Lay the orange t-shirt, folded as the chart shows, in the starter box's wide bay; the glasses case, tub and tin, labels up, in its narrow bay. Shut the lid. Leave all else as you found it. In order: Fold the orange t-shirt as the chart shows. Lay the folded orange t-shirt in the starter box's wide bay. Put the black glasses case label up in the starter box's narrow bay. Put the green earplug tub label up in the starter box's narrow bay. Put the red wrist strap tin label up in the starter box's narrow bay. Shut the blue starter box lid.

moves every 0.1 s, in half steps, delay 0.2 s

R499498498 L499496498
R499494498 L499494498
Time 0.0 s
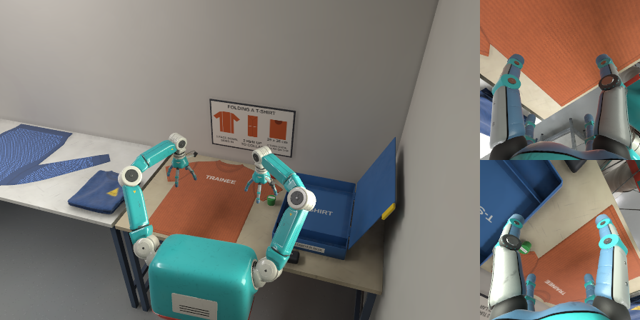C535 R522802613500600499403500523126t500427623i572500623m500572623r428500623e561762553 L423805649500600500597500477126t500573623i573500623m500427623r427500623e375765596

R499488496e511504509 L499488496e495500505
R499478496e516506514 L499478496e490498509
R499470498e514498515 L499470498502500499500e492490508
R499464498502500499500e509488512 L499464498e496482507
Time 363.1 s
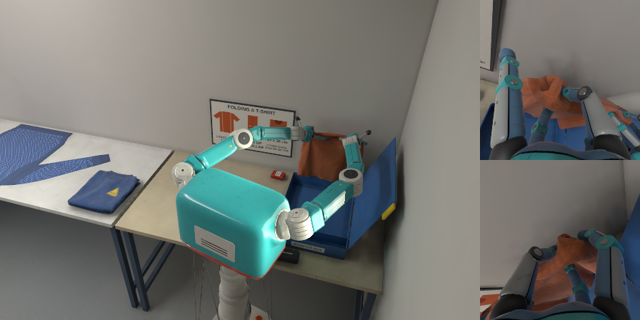C535 R647775680534546582482589458003t500491624i543500624m500507621r424500621e612751566 L595775698555546570529411536004t500509623i583500619m500491622r415500618e498740633

hold
hold
L497496497
hold
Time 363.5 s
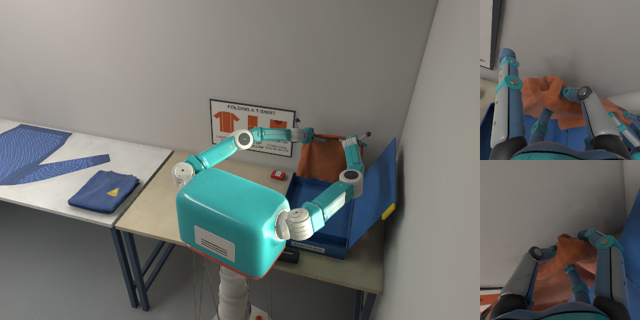C535 R647776680534546582482589458003t500491624i543500624m500507621r424500621e612751565 L595776698555546570529411536004t500509623i583500619m500491622r415500618e499740633

hold
hold
hold
hold
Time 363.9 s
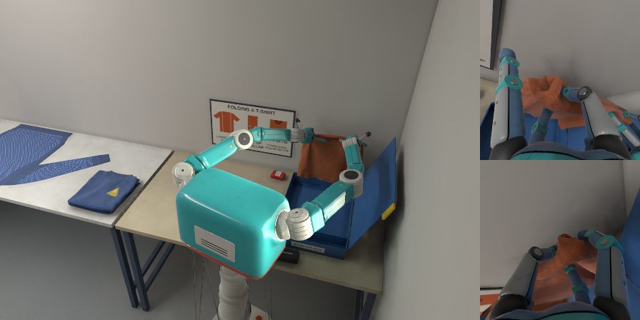C535 R647776680534546582482589458003t500491624i543500624m500507621r424500621e612751565 L595776698555546570529411536004t500509623i583500619m500491622r415500618e498740633

hold
R499500499 L499500499
R499506499 L499504499
R500514497 L497512497
R498518496 L498518496
R500522494 L497524495
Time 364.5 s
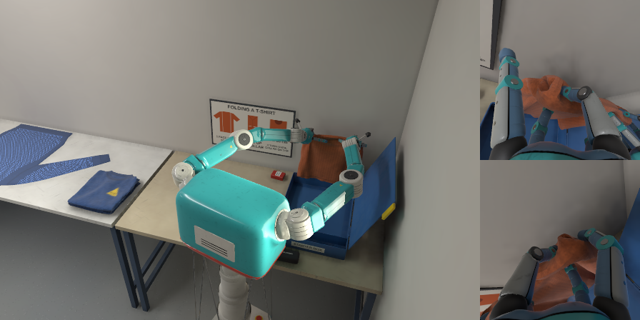C535 R647777680534546582482589458003t500491624i543500624m500507621r424500621e612752565 L595777698555546570529411536004t500509623i583500619m500491622r415500618e499740633

R498526493500500500500e504506498 L497528495
R497530492 L495530493497500500500
R497530489497500500500 L494532489
R495528485 L494526486499500501500
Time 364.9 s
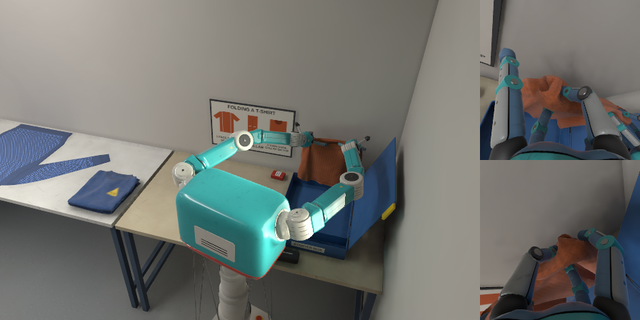C535 R647784680534546582482589458003t500491624i543500624m500507621r424500621e614754564 L594784697555546570529411536004t500509623i583500619m500491622r415500618e499743634

R493520481499500501500 L493520481499498501500
R491514471496500502500 L487512472497496503500e493488505
R488510462495500503500 L485510463496496504500e489484509
R486508455495498503500 L483508458495496503500
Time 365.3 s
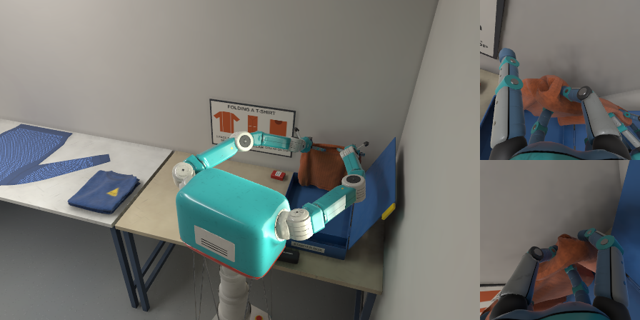C535 R646790676534548581481588456003t500491624i543500624m500507621r424500621e617756560 L593790694554548569529412538004t500509623i583500619m500491622r415500618e498741634

R486506453493498502500 L482506454495496503500
R484508451493498502500 L482508451496496504500
R484510451496498502500 L483510453496496504500
R486512455496498502500 L485512457e494488500
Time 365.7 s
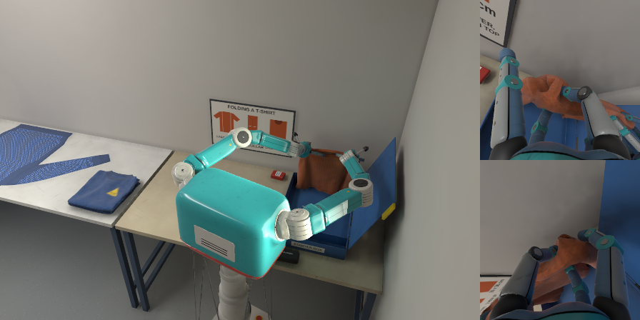C535 R643792668532552579480586452003t500491624i543500624m500507621r424500621e621754554 L590792686551552569530414542004t500509623i583500619m500491622r415500618e497737634

R488514460496498502500 L485514460496500502500e492496509
R486514461496498502500 L485514463496500502500
R486516461496498502500 L485516463497500503500
R489516461496498502500 L485516463497500503500
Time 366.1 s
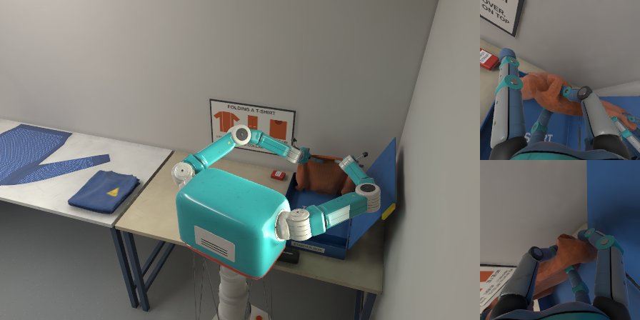C535 R639796658530555578480584449003t500491624i543500624m500507621r424500621e626754543 L587796675549555568532416545004t500508623i583500619m500491622r415500618e496734634

R489516464 L487516464
R491514468497500500500 L488514471499500501500
R491512474 L490514472
R493510478 L492510476499500501500
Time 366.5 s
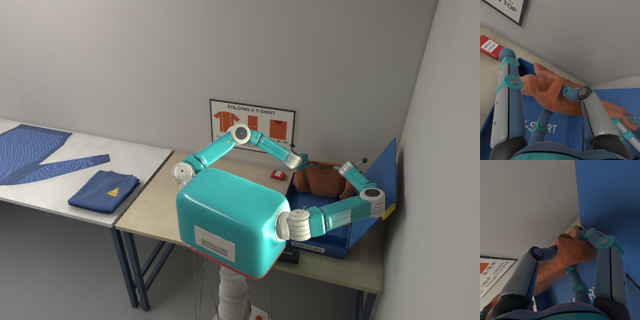C535 R637800650528557577480582447003t500491624i543500624m500507621r424500621e628755537 L584800668548557567533418546004t500508623i583500619m500491622r415500618e496733633

R493508481 L492506482
R496504486497500500500 L494504489
R497500492 L497502492
L497500495
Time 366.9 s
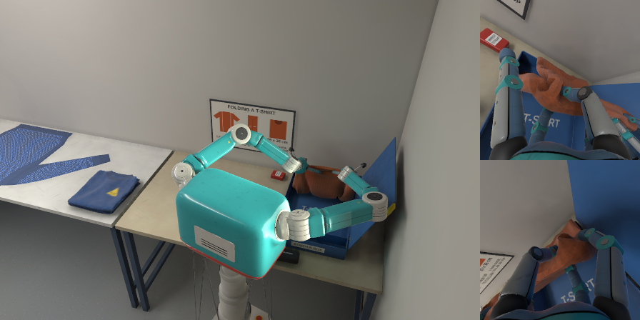C535 R636803646528558577480582446003t500491624i543500624m500507621r424500621e629756534 L583803663548558566534418547004t500508622i583500619m500491622r415500618e496733633

R500496497 L497498497
hold
hold
hold
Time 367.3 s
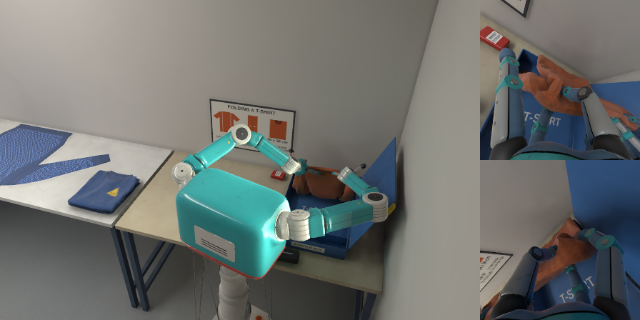C535 R635804645528558576480581445003t500491624i543500624m500507621r424500621e629756534 L583803663548558566534418547004t500508622i583500619m500491622r415500618e497733632

hold
hold
hold
hold
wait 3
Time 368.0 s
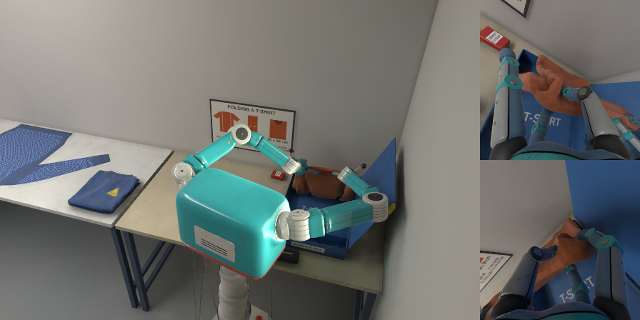C535 R635804645528558576480581445003t500491624i543500624m500507621r424500621e629755534 L583803663547558566534418547004t500508622i583500619m500491622r415500618e496733632

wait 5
Re497480503
Re494460510
Re491452513
Re488448513
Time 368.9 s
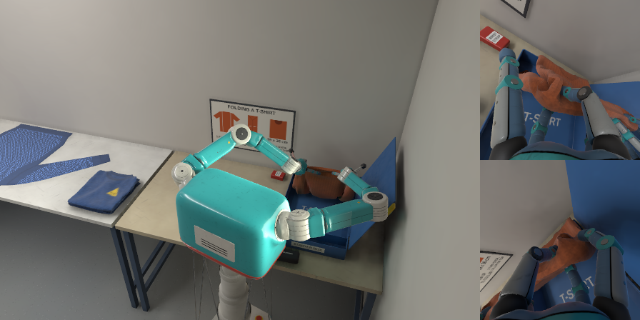C535 R635804645528558576480581445003t500491624i543500624m500507621r424500621e628751535 L583804663547558566534418547004t500508622i583500619m500491622r415500618e496733632

R500498497e485450516
R500498497500500500500e484454518
Re483458519
Re480456520
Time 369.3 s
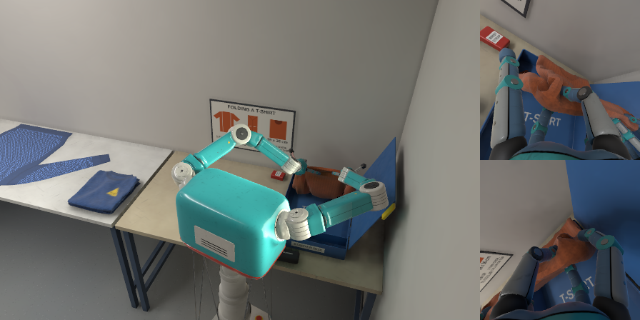C535 R635804645528558576480581445003t500491624i543500624m500507621r424500621e626743538 L583804663547558566534418547004t500508622i583500619m500491622r415500618e497733632

R500496497500500500500e479460521
Re479464521
Re479468521
Re479470521
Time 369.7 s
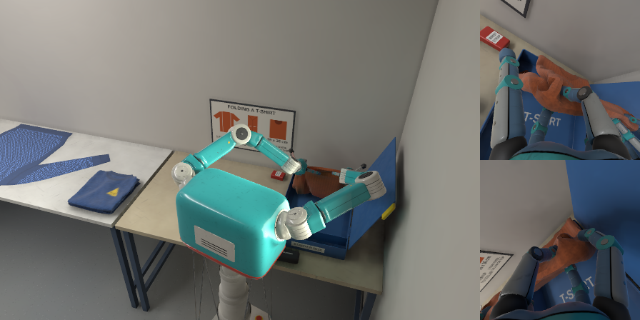C535 R635804645528558577480582446003t500491624i543500624m500507621r424500621e621732543 L583804663547558566534418547004t500508622i583500619m500491622r415500618e497733632

Re479472521
hold
hold
hold
